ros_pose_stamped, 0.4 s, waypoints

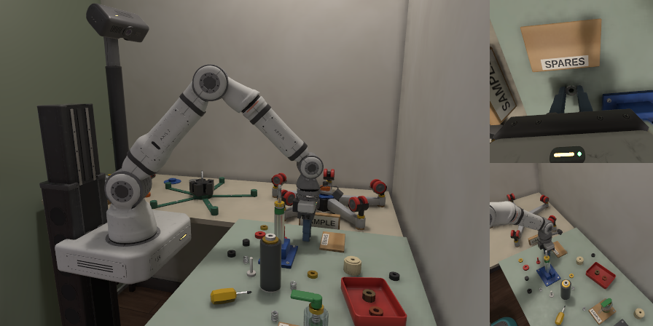R 584 152 17, -1 -1 -100, 0 -100 1, 22. Camera 704 -822 465, -30 93 -22, 95 31 -1
pose: {position: {x: 0.5836, y: 0.1522, z: 0.0172}, orientation: {x: 1.000, y: 0.002, z: -0.005, w: 0.004}}
gripper: {position: 0.0216}

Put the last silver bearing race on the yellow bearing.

pose: {position: {x: 0.5733, y: 0.1291, z: 0.1712}, orientation: {x: 1.000, y: 0.002, z: -0.004, w: 0.004}}
gripper: {position: 0.0000}
